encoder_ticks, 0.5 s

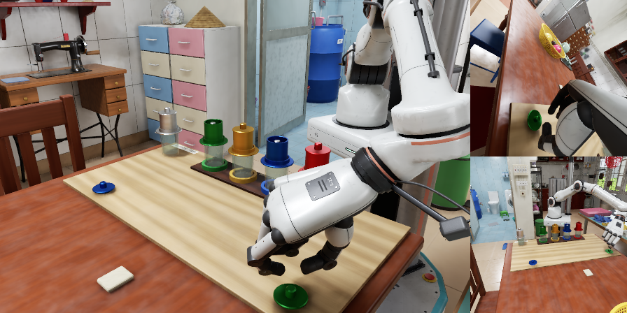R joints -51 55 60 -71 84 56, 624 454 806, -3 -31 -95, 96 -28 6, 11, tips 24 44 155, 25 89 156, 9 62 105, -14 57 94, -30 55 85. Torso joints 434. Camera 902 832 1189, -41 -83 -38, -90 44 -1
1462,2679,2726,1237,3008,2691,11,24,44,155,25,89,156,9,62,105,-14,57,94,-30,55,85,434

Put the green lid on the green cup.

1462,2705,2706,1235,2990,2708,10,24,45,155,25,89,156,9,62,105,-14,57,94,-30,56,84,434
